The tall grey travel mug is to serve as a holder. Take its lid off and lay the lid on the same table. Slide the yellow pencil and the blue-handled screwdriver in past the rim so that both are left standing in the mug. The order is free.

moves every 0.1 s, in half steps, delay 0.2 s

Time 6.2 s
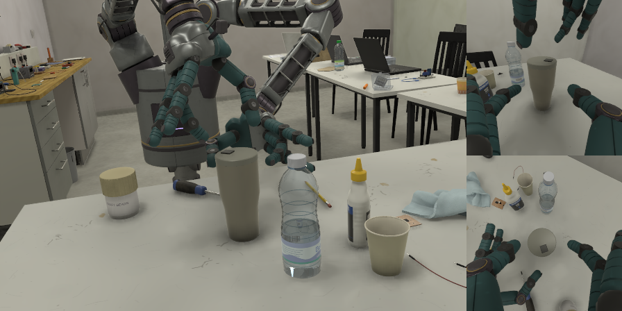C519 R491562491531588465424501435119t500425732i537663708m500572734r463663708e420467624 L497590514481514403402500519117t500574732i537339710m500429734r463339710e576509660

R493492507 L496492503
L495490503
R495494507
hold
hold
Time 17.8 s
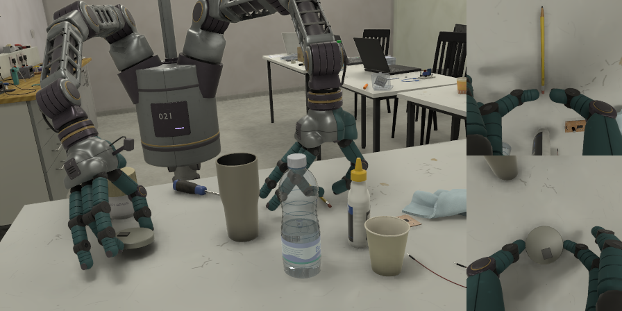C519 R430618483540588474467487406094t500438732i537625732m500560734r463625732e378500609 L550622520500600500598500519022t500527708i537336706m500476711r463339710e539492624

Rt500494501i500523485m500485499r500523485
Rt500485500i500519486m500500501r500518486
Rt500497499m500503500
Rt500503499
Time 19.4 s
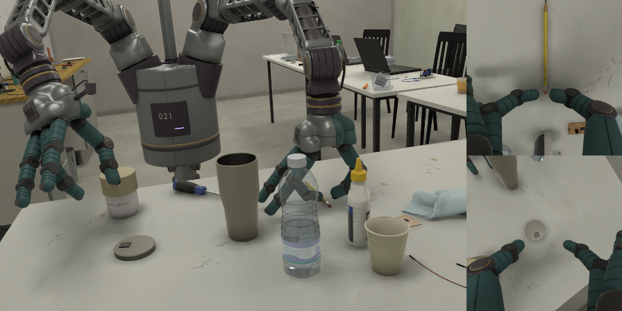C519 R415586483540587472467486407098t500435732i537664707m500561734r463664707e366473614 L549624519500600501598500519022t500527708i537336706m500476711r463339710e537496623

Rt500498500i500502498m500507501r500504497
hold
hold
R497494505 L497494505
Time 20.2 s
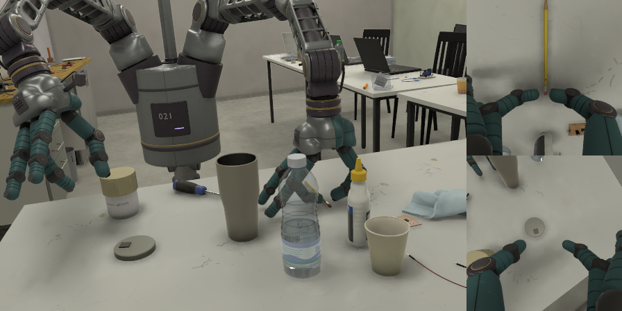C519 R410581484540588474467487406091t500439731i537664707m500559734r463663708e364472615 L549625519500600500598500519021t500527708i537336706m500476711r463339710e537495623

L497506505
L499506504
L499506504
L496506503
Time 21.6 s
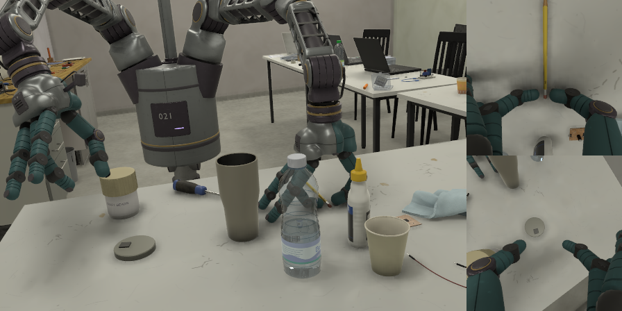C519 R410581484540588474467487406091t500439731i537664707m500559734r463663708e364472615 L549629519500600500598500519021t500527708i537336706m500477710r463340710e537498622

L498496502t500496500m500505500
Lt500496500m500505500
Lm500505500
Lt500496500m500505500
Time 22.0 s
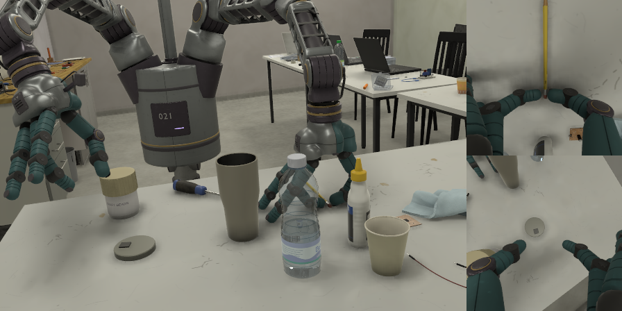C519 R410581484540588474467487406091t500439731i537664707m500559734r463663708e364472615 L549629519500600500598500519012t500522708i537336706m500482710r463340710e537498622

Lt500496500m500505500
Lt500496500m500505500
Lt500496500m500504500
Lt500500499m500501499r500496496
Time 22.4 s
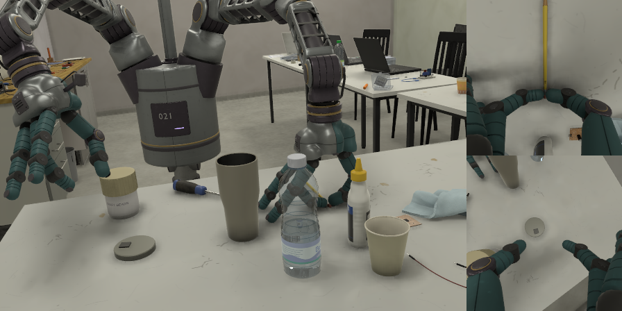C519 R410581484540588474467487406091t500439731i537664707m500559734r463663708e364472615 L549629519500600500598500519002t500518708i537336706m500487710r463340710e537498622

Lt500499498i500504503m500503497r500498498
Li500510508m500504497r500502501
L496492503t500497499i500510508m500505498r500504503
L499488504i500509507m500504499r500505504
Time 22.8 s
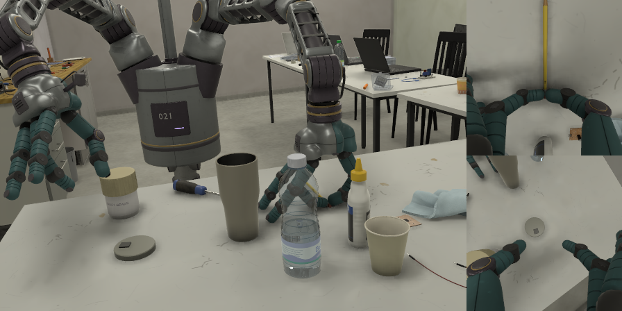C519 R410581484540588474467487406091t500439731i537664707m500559734r463663708e364472615 L549629519500600500598500519000t500517708i537338708m500489710r463341711e537498622

L501482504t500497499i500510507r500504503
L501476504t500496498i500510507m500505497r500504503
L498470502i500511507m500506497r500504503
L498466502i500511507m500507497r500503502
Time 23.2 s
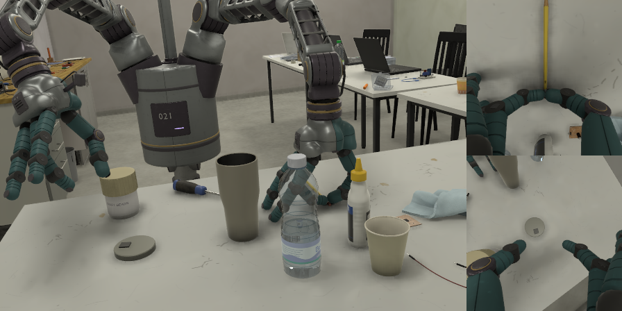C519 R410581484540588474467487406091t500439731i537664707m500559734r463663708e364472615 L549627519500600500598500519000t500517708i537350717m500489710r463350718e537497623

L496468503i500511506r500502501
L497472505i500511506r500501501
L496482503t500495497i500510505m500507496r500499499
L498488502i500508504
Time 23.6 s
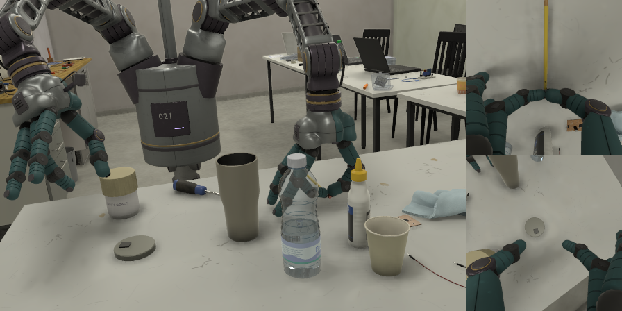C519 R410581484540588474467487406091t500439731i537664707m500559734r463663708e364472614 L549622519500600500598500519000t500517708i537361725m500489711r463358724e538493623

Li500507504
hold
R497494505
R493484516496494501500 L497478505496502501500
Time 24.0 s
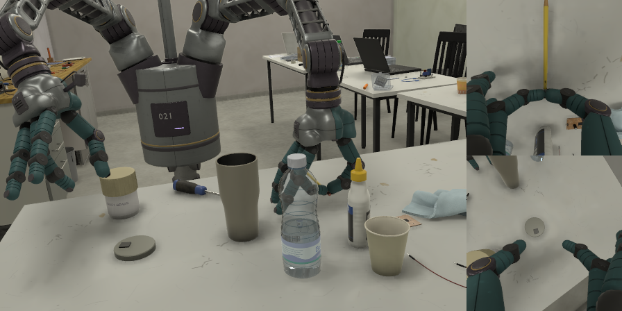C519 R410581484540588474467487406091t500439731i537664707m500559734r463663708e364472615 L549620519500600500598500519000t500517708i537373730m500489711r463363727e538492623

R487472529493484504500t500501500m500498500 L497454505491506504500
R477460549487474507500t500507500m500493500 L495420503483508507500
R473452569485466509500t500512500m500488500 L488400502476510511500
R471452581482460512500m500488500 L482388500470512514500i500501501r500495497
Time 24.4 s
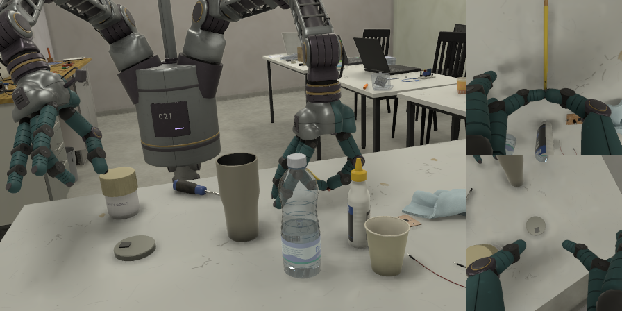C519 R409579486541587473472484405091t500439731i537664707m500559734r463663708e362467616 L549617519500600498598501518000t500517708i537375732m500489711r463363728e540487626

R475454587482456512500t500511500m500488500 L477384496467514517500e565432581
R483460587482454514500t500503500i500499501m500494499r500500499 L472386491463516518500
R487466586482452514500i500501500m500499500r500501499 L469390490460518516500
R497470586480450514500t500504500m500497500 L465394489458518516500
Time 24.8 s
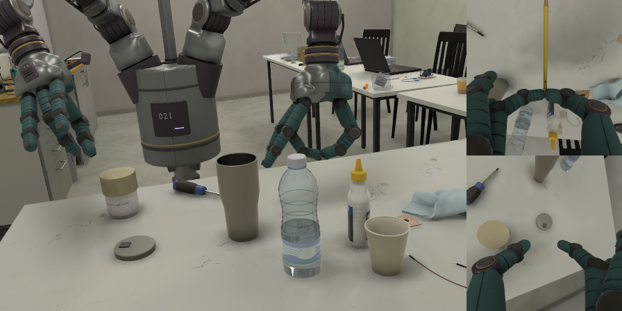C519 R404569503541587471505466406064t500452731i537664707m500544734r463663708e350447627 L545593517490596475599512506000t500517708i537375732m500489711r463360726e552467641

R498474584480452514500t500507499i500497502m500490498r500503498 L463396487456516515500
R506478582482452514500t500500501i500499500m500500501r500504496 L460400485454516515500
R512482581482450514500t500500501m500500501 L458404482454516513500
R518488578480450514500t500501500i500504497m500503501 L455408478451516512500
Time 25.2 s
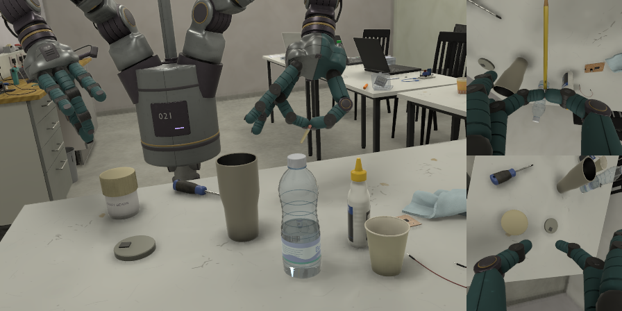C519 R404563521541586470541453421054t500456731i537660711m500538733r463662709e340434640 L537571513478584450597520490000t500517708i537375733m500489711r463359725e563456659

R523490575480452514500t500502500i500504497 L449410478451516512500
R529496574480452514500i500504496 L446412476451514510500
R535502571480452514500i500506494 L442414473449512510500
R540510566478452513500 L437418470449510510500
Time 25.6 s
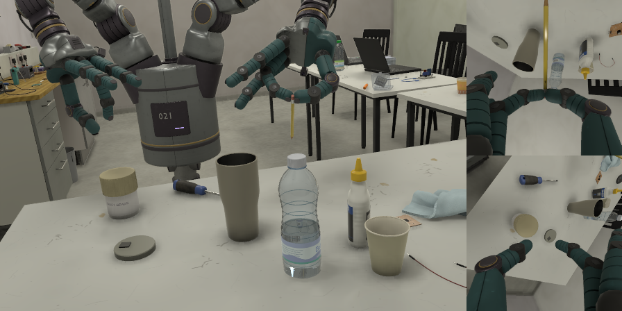C519 R407561535542586471567449446057t500455732i537658712m500540735r463664706e333427649 L529554509468565431595520475000t500517708i537376733m500489711r463359725e573458673

R545514562478452513500 L432424467449508508500
R546520558478452513500 L423430462450508506500
R550524555478452515500 L416438458450506506500
R553532551476452515500 L416454458455504507500
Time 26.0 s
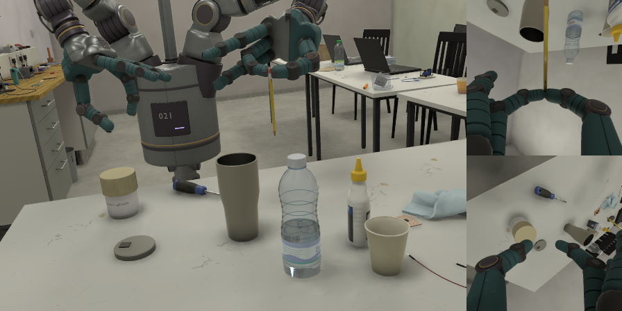C519 R417563550544585471587452488056t500456732i537664707m500540734r463664706e331424654 L514535501460534415592512461000t500517708i537376733m500489711r463359725e581472678

R554538546476452513500 L419472461460504506500
R553548540476454513500 L435492470468502504500
R552554536476454513500 L453506479476500505500
R552560535476454513500 L474508491486500503500
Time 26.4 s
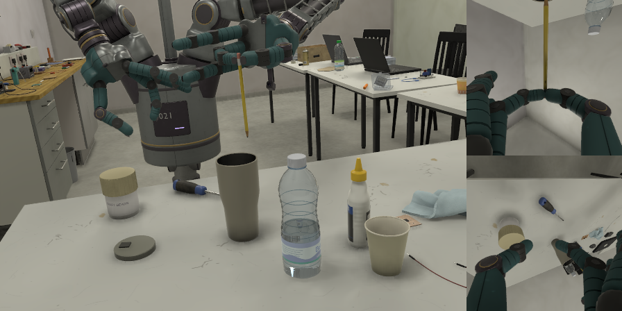C519 R429571560545585471589463528056t500456732i537664706m500540734r463664706e333424652 L498527492457508410590502457000t500517708i537376733m500489711r463359725e582493671

R549566529476456513500
R544576524476456513500
R537584521476458513500
R527586515478462513500
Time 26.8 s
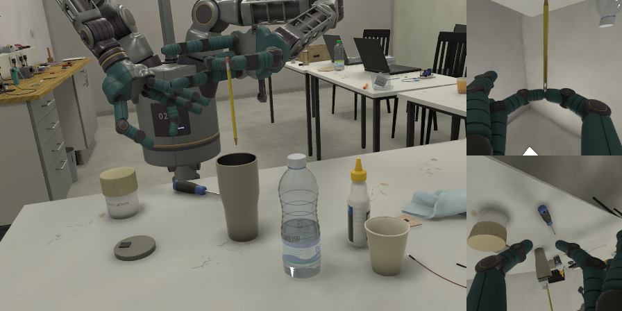C519 R440585566546584472576479562056t500456732i537664706m500540734r463664706e341428644 L494528490457501410590500457000t500517708i537376733m500489711r463359725e580507667

R518580509480468512500 L496496501498502500500
R507564505485478509500
R500548502489486506500
R496524501495494503500
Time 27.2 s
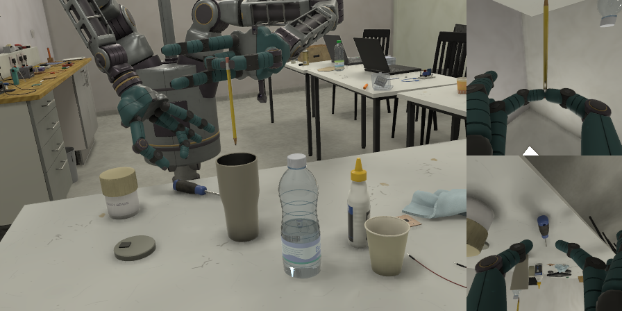C519 R445601569547584472559494581056t500456732i537664706m500540734r463664706e356435634 L494528489457500410590500457000t500517708i537376733m500489711r463359725e580509667

L495494505
hold
R498498502
hold
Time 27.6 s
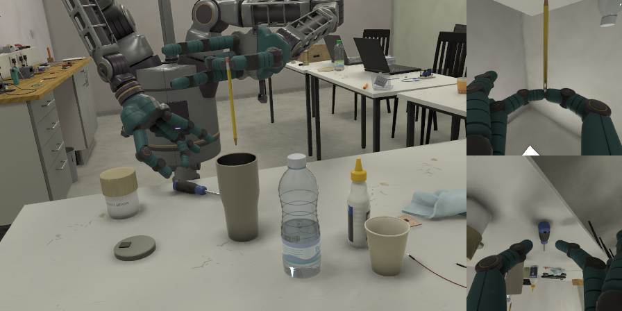C519 R446608569547584471553500585056t500456732i537664706m500540734r463664706e363438631 L494528489456500410590500456000t500517708i537376733m500489711r463359725e580510667

R498498502500500500500 L496508503
L496522503
L496544503
L498560502
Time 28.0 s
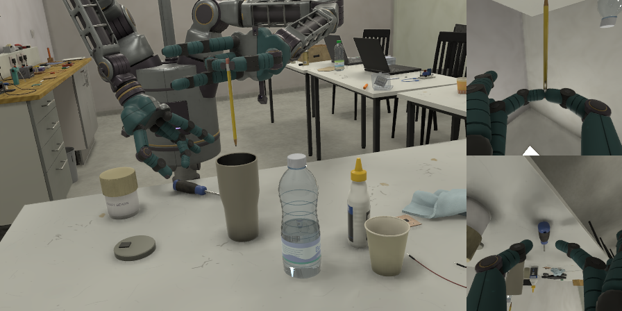C519 R446608569547584471553500585056t500456732i537664706m500540734r463664706e364438631 L494530490456500410590500456000t500517708i537376733m500489711r463359725e580511667

L498576502
L498582502
L497580505
L497574505
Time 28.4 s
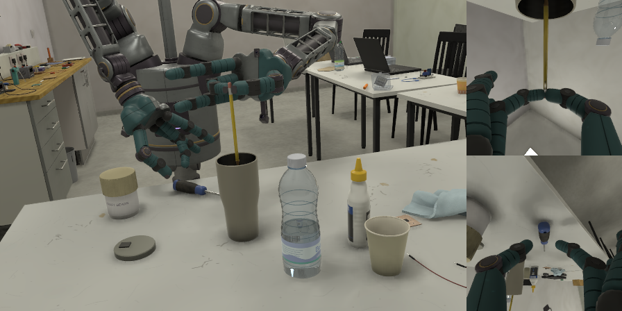C519 R446608569547584471553500585056t500456732i537664706m500540734r463664706e364438631 L494544489456500410590500456000t500517708i537376733m500489711r463359725e579525668

R498496502 L496566503
L496560503500498502500
L498554502e446608515
L496550503498498502500e444596513
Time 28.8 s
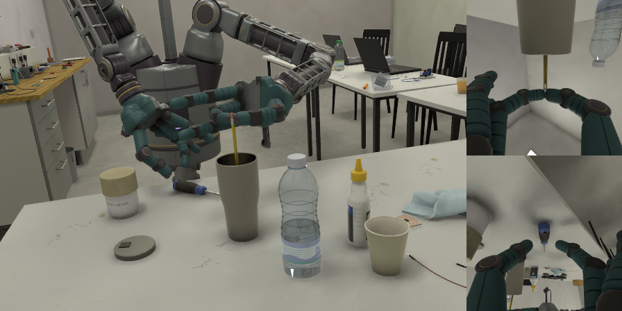C519 R446608569546584471553500585056t500456732i537664706m500540734r463664706e364438631 L494560489456500410590500456000t500517708i537376733m500489711r463359725e572552672

L498550502e439592512
L496540503e447576509
L498528502500498500500t500496498e462550504
L498514502t500498499m500503498
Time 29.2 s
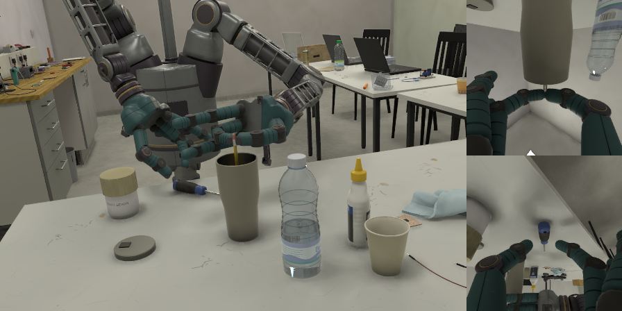C519 R446608569547584471553500585056t500456732i537664706m500540734r463664706e364438631 L494571489456500410590500456000t500517708i537376733m500489711r463359725e561572675

Lt500501500m500499500
hold
L496496503t500502500m500498500
Lt500503500i500497499m500497500r500499499
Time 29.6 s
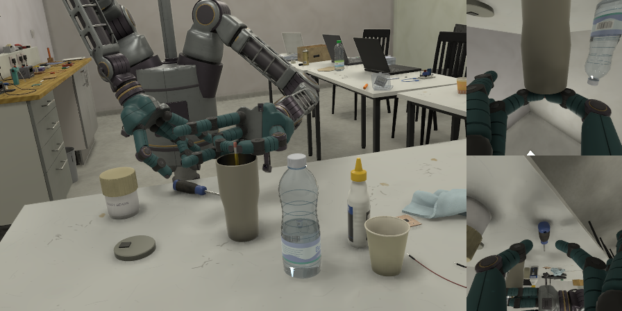C519 R446608569547584471553500585056t500456732i537664706m500541734r463664706e363438631 L494575489457500410590500457000t500517708i537376733m500489711r463359725e556580677

Lt500508500i500479489m500490500r500489492
Lt500507500i500473484r500485489
Lt500505500i500473482r500486490
Li500480485r500493495
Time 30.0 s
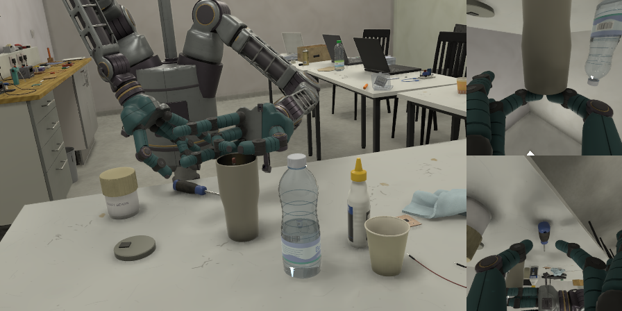C519 R446608569547584471553500585056t500456732i537664706m500540734r463664706e363438631 L494575489457500410590500457010t500522708i537364728m500483711r463357723e557579677

Li500486489r500493494
L499486506r500493494
L505468515i500496496r500494494
L520454527r500494494
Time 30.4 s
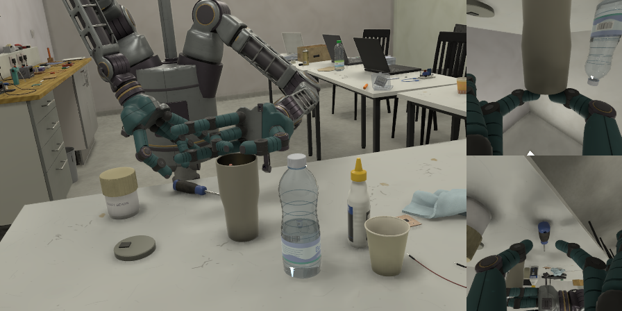C519 R446608569547584471553500585056t500456732i537664706m500540734r463664706e363438631 L494575489457500410590500457017t500525708i537340711m500479711r463346716e557579677

L547452533r500494494
R497500505 L576458534t500504500m500495500r500488490
R493512505500498500500 L602464529t500509500i500499499m500490500
R491522506 L613474524t500513501m500487500r500490491
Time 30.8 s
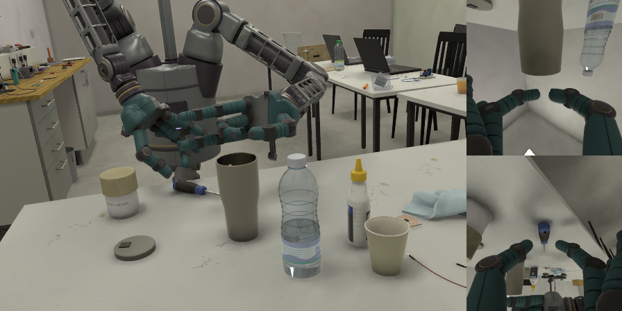C519 R446608569547584471553500585056t500456732i537664706m500540734r463664706e363438631 L501568494458500409591500458018t500525708i537337707m500478711r463345715e566571680

R491528504500498500500 L618478521t500510500r500497497
R493528504498498500500 L622480518
R497526505 L622480518
R499522504 L622482518r500497497e496504499
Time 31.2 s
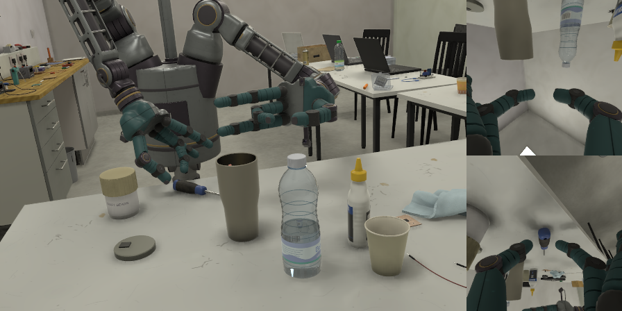C519 R444613569547584472552499585056t500456732i537664706m500540734r463664706e363441629 L522564499457501410590500457040t500535708i537336706m500467711r463336707e565575688

R498514502500500500500 L622484516e498498492
R496508501 L621484515e504488487
R496504501 L621484515e509478484
R498498502 L617484515e512472479
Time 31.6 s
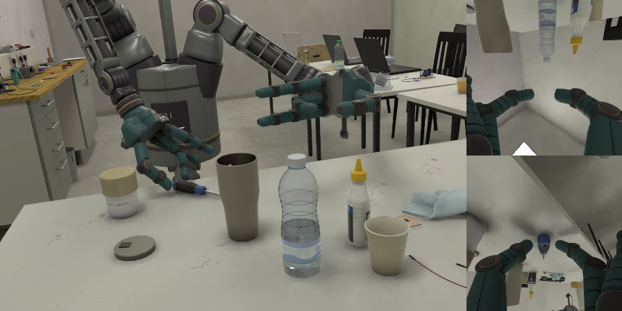C519 R444618570547584472551500586056t500456732i537664706m500541734r463664706e366444626 L551560502456500410590500456044t500538708i537336706m500465711r463339709e566575689

L605486514e512472477
L588490511
L565492507
L540494504
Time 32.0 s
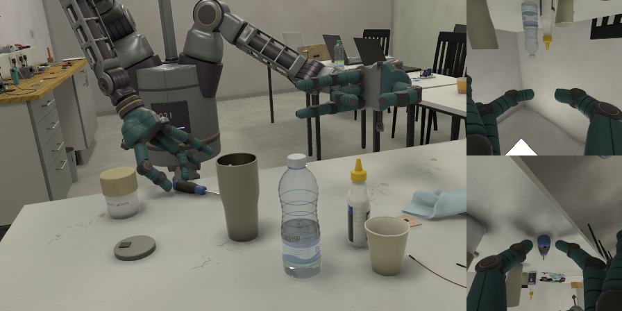C519 R444619570547584472551500586056t500456732i537664706m500541734r463664706e366445626 L572558505455500410590500455044t500538708i537336706m500465711r463339709e569570686

L515494503
hold
hold
hold
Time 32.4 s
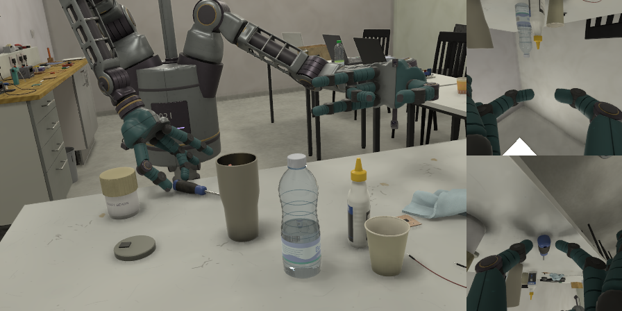C519 R444619570547584472551500586056t500456732i537664706m500541734r463664706e366445626 L582558506456500410590500456044t500538708i537336706m500465711r463339709e570566683

hold
R500498500
hold
hold
